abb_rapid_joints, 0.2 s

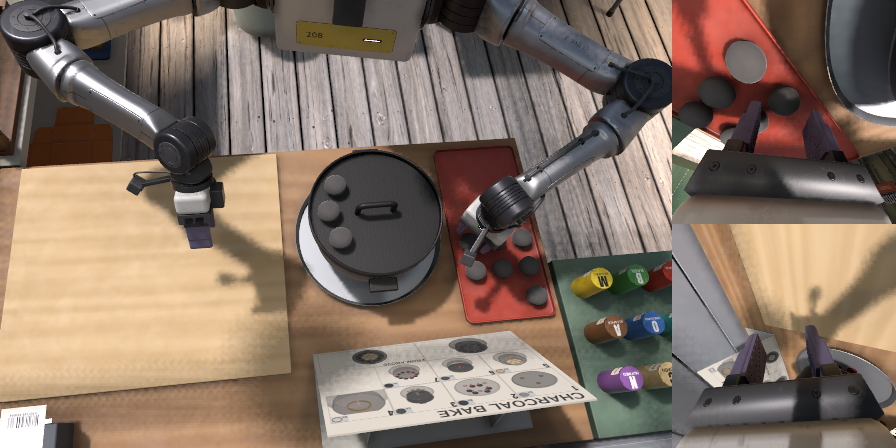R joints 101 54 -97 118 -110 71 -32, 546 -229 199, 52 9 -85, -83 -14 -53, 50. L joints 95 63 -107 116 86 -78 14, 453 317 65, 0 0 -100, -64 -77 0, 54. Torso joints 424. Base. Camera 859 -19 1075, -37 3 -93, -7 100 6
T_ROB_R: MoveAbsJ [101.3,54.3,-96.7,117.7,-109.9,70.7,-31.8], vmax, fine, tool0;
T_ROB_R: g_MoveTo 49.9;
T_ROB_L: MoveAbsJ [94.7,62.7,-106.8,116.1,86.3,-77.8,13.8], vmax, fine, tool0;
T_ROB_L: g_MoveTo 53.5;
Set_torso [423.8];
Set_base [0.0,0.0,0.0];

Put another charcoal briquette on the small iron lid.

T_ROB_R: MoveAbsJ [101.4,54.3,-96.6,117.7,-109.7,70.7,-31.9], vmax, fine, tool0;
T_ROB_L: MoveAbsJ [94.3,61.8,-109.4,115.4,84.9,-75.1,14.3], vmax, fine, tool0;
Set_torso [422.9];
Set_base [-0.1,0.0,0.0];
